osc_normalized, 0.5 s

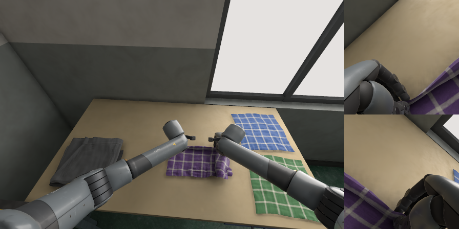R 618 -194 780, -20 0 -98, 98 0 -20, 0, tips 18 42 122, 24 58 124, 6 57 124, -13 53 121. L 620 24 780, -21 1 -98, -98 0 21, 0, tips 18 -43 121, 24 -58 124, 6 -59 124, -13 -54 121. Base. Head 5 45. Camera 153 7 1502, 69 6 -72, 9 -100 0

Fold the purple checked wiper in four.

[0.035, 0.005, -0.018, 0.001, 0.013, 0.000, 1.00, 0.000, 0.000, 0.000, 0.000, 0.000, 0.000, 0.000, 0.000, 0.000, 0.000, 0.000, 0.000, 0.033, -0.002, -0.017, 0.004, 0.012, 0.012, 1.00, 0.000, 0.000, 0.000, 0.000, 0.000, 0.000, 0.000, 0.000, 0.000, 0.000, 0.000, 0.000, 0.000, 0.000, 0.000, 0.000, 0.000]
